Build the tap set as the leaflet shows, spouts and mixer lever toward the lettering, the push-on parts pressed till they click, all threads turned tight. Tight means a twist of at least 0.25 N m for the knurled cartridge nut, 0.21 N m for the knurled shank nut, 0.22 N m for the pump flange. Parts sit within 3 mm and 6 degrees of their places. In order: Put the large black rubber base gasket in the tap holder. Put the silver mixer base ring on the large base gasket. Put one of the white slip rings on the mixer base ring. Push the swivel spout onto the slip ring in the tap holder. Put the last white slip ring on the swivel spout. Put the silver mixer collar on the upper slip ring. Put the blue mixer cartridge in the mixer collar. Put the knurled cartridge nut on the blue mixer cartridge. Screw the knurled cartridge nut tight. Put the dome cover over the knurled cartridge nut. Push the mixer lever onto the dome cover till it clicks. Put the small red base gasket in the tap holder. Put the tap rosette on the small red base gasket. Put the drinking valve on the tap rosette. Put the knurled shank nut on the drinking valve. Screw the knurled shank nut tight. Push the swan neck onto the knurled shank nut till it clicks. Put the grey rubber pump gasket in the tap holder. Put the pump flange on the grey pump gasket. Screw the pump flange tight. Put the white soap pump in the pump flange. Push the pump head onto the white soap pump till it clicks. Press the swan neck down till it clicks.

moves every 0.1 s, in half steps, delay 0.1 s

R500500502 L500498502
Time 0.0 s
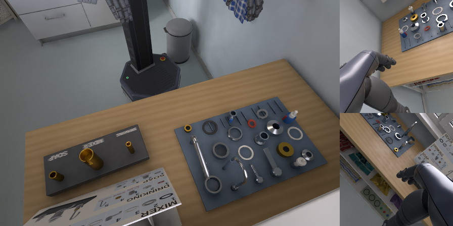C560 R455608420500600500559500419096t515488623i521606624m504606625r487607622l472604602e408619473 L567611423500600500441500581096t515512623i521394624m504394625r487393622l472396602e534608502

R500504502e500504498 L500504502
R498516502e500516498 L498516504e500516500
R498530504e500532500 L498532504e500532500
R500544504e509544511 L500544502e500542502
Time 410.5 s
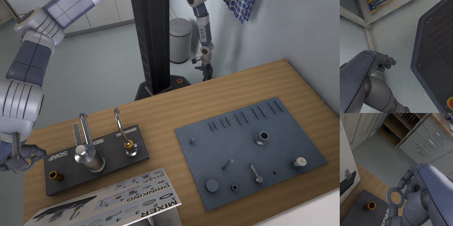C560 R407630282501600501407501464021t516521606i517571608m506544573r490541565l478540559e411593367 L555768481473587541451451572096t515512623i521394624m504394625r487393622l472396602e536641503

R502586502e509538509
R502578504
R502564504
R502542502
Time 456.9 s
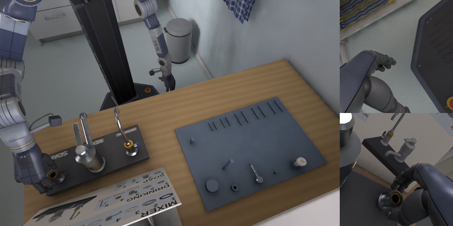C560 R408657282499600501542501409035t515522624i524572625m506572625r490539562l478540555e354627367 L490768458473587541451451572096t515512623i521394624m504394625r487393622l472396602e472641480

R498498500500400498500r500500502
R498498500500400498500l500500502
R500496500500398498500r500501502
R502496500502398498500
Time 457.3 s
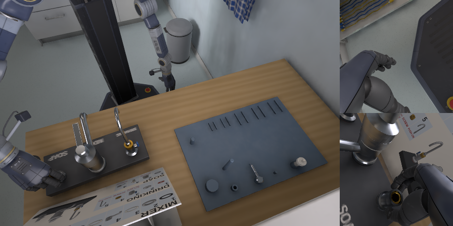C560 R407657282499600500597501474036t515521624i524573625m506572625r490540565l478540558e351617357 L490768457473587541451451572096t515512623i521394624m504394625r487393622l472396602e472641480

R502496502502398500500l501499502e530444417
R502498502500398500500l501499501
R500498502500398498500
R500496502500398498500
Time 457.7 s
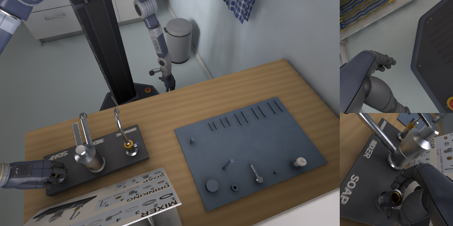C560 R407657282500600501591500541036t515521624i524573625m506572625r490540566l479539559e361605338 L490768457473587541451451572096t515512623i521394624m504394625r487393622l472396602e472641480

R500496502498400500500e580442432
R500498504498406502500
R500496502500442502500
hold
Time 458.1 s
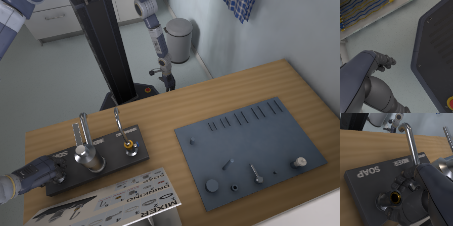C560 R408656282500600500549500587036t515521624i524573625m506572625r490540566l479539559e376595327 L490768457473587541451451572096t515512623i521394624m504394625r487393622l472396602e472640480

R498500502500498500500
hold
hold
Rt500504500i500496500m500497501
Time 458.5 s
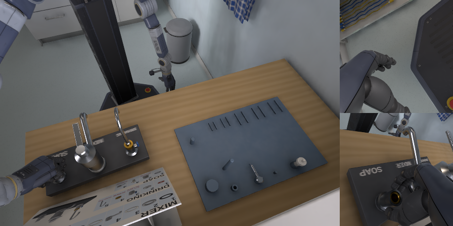C560 R408656282500600501548499588036t515521624i524573625m506572625r490540566l479539559e377595327 L490768458473587541451451572096t515512623i521394624m504394625r487393622l472396602e472640480

R500498504498504502500t500505500i500495500m500496501
R500498504498514500500t500502500i500498500m500499500
R498498502500530500500t501508498i500496499m500497498r500500499l500500499
R498500502500560500500t501514497i499494499m500494498r500500497l500500497
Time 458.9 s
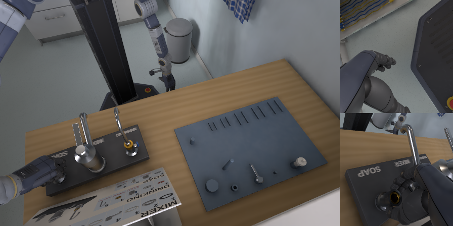C560 R408656282500600500558500581029t515525624i524569625m506569625r490540566l479539559e373597329 L490768457473587541451451572096t515512623i521394624m504394625r487393622l472396602e472640480

R500500504500586500500t502517496i499492498m500493498l501500497e421540554
R499498506500598498500t503517496i499492498m500493498r500500497l501501497
R501500506500602498500i499491498r500500497l501501497
R500500504500602500500t504514496i499493498m500494498r500500497e440556586
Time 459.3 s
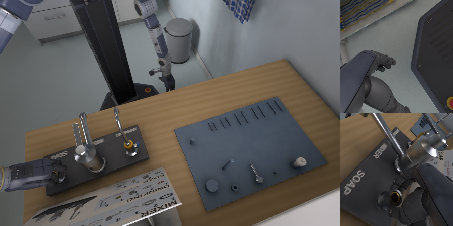C560 R407657282500600500597500524025t513527624i524567625m506567625r490540562l479540555e357607343 L490768457473587541451451572096t515512623i521394624m504394625r487393622l472396602e472641480

R500498504498602500500t504512498i499495499m500495499r500500497l500500498
R502500504498602500500t504509498m500496499r500500497l500500498
R502500504500602498500t504508498i499495499e481544574
R502500504500600498500t503507498i499496499m500497499r499501498l500501498
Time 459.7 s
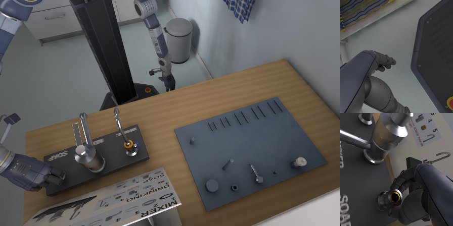C560 R407657282500600500586500449026t514527624i524568625m506567625r491540558l479540553e349618360 L490768458473587541451451572096t515512623i521394624m504394625r487393622l472396602e472641480

R502500504498598500500t503506499i500497499m500498499l500501499
R502500504498598500500t503507499i500496499r500502500
R502498504498600500500t503509498i499495499m500496499r500502500l500501500
R504498504500602502500t503511498i499494499r500502499
